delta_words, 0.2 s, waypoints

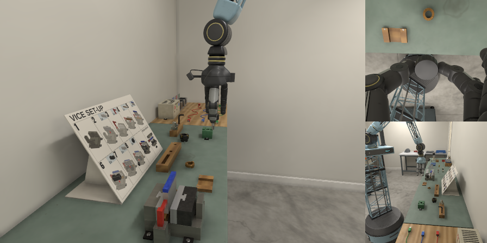R 114 181 757, -1 100 0, 22 0 98, 34, tips 0 -29 176, 30 97 176, 0 28 178, -30 95 176. Base. Camera 401, 0 26 96, 100 0 0

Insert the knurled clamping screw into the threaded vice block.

R left 2 up 26 near 1 close 14t500513496i500500500m500481494r500500500
